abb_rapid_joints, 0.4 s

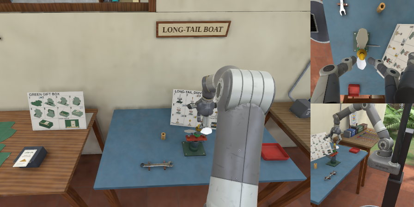R joints 13 34 -1 90 -16 65 -33, 648 -141 272, 2 0 -100, 100 1 2, 31, tips 0 -28 176, 30 125 157, 0 26 178, -30 125 157. Torso joints 807. Base. Camera 27 154 928, 78 -2 -63, -3 -100 0
MoveAbsJ [12.7,33.7,-1.3,89.7,-16.3,64.7,-32.7], vmax, fine, tool0;
g_MoveTo 30.8;
Set_thumb [0.0,-28.3,175.7];
Set_index [30.3,124.9,156.7];
Set_middle [0.0,25.8,177.9];
Set_ring [-30.3,124.9,156.7];
Set_torso [807.0];
Set_base [0.0,0.0,0.0];

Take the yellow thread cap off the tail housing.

MoveAbsJ [12.8,35.0,-1.2,90.5,-15.3,61.8,-31.9], vmax, fine, tool0;
Set_thumb [0.0,-28.4,175.4];
Set_index [30.3,124.3,157.0];
Set_middle [0.0,26.1,178.0];
Set_ring [-30.3,124.3,157.0];
